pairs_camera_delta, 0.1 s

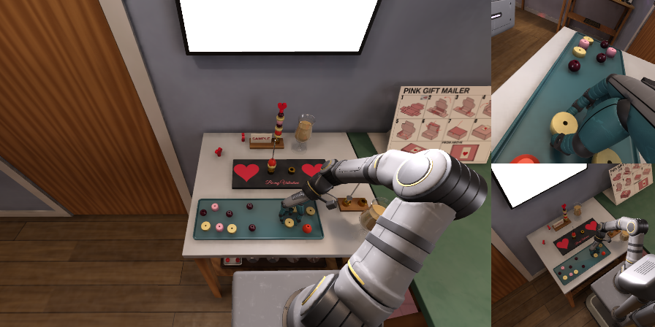R 144 191 728, -5 91 42, -99 -10 9, 16, tips 13 19 104, 13 58 105, 6 37 57. Base. Head -1 50. Camera 696, 0 -65 -76

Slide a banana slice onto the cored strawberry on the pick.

position x=-1 y=-22 z=-17 rotation rx=+0.0 ry=+1.0 rz=+1.1 grip=-15 thumb thumb_x=+0 thumb_y=+6 thumb_z=-1 index index_x=+1 index_y=-5 index_z=-1 middle middle_x=+0 middle_y=+0 middle_z=+0 | base forward=+0 left=+0 turn_left=+0.0
